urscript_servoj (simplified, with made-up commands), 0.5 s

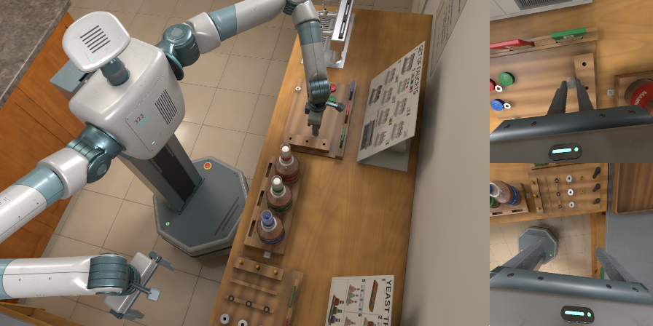R joints -10 123 12 124 118 -73 36, 427 -430 383, 0 0 -100, 0 -100 0, 128. L joints 88 62 -116 112 -102 65 -112, 507 383 72, 0 0 -100, 26 -97 0, 22. Torso joints 744. Base. Camera 819 -334 1345, -34 31 -89, 84 52 -14
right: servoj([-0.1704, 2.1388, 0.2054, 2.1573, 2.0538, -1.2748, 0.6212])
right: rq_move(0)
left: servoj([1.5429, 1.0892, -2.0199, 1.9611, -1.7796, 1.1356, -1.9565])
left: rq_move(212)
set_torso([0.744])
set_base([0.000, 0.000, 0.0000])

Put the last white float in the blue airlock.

right: servoj([-0.1699, 2.1415, 0.2036, 2.1560, 2.0560, -1.2729, 0.6191])
left: servoj([1.6950, 0.9828, -1.9464, 2.0633, -1.6408, 1.2959, -1.8006])
left: rq_move(255)
set_base([0.000, 0.000, 0.0001])
